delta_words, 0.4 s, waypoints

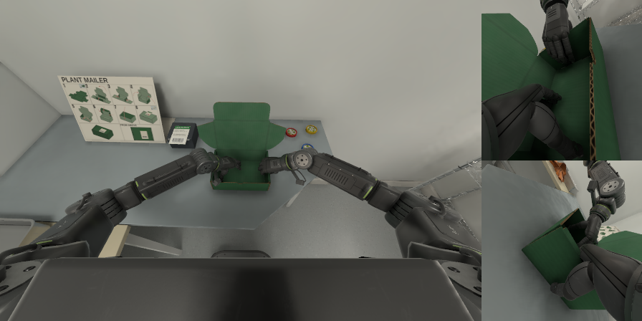R 111 613 350, -9 96 28, -100 -9 -1, 12, tips 13 25 105, 18 50 105, 3 49 105, -11 48 103, -23 49 92. L -46 624 352, 1 100 2, -81 2 -59, 81, tips 13 7 103, 18 -89 104, 3 -90 105, -11 -90 102, -23 -88 86. Base. Head 0 56. Camera 637, 0 83 56, 100 0 0

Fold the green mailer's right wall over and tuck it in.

R down 1 away 1 tipaway 0 close 7t500505499i500496499m500497499r501497499l500497500 L left 3 down 9 near 1 tipnear 1 tipleft 1 close 12t497498501i500500500m499506503r500501500l500501500 B500500500
